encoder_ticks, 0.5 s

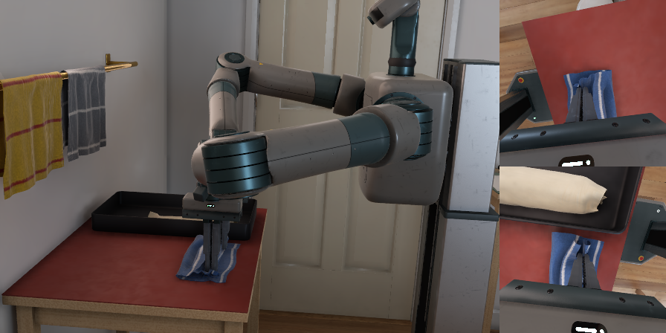R joints 101 3 -116 108 93 -62 12, 474 69 18, 1 0 -100, -100 0 -1, 3. L joints 87 48 -101 127 80 -81 -10, 474 218 20, 0 0 -100, 100 0 0, 3. Torso joints 626. Base. Camera 275 1408 539, 10 -97 -23, -99 -11 3
3202,2083,726,3274,3107,1341,2180,3,3037,2596,903,3493,2960,1126,1930,3,626,0,0,2048

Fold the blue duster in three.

3200,2081,724,3273,3105,1341,2182,5,3034,2595,902,3491,2958,1127,1930,0,626,0,0,2048
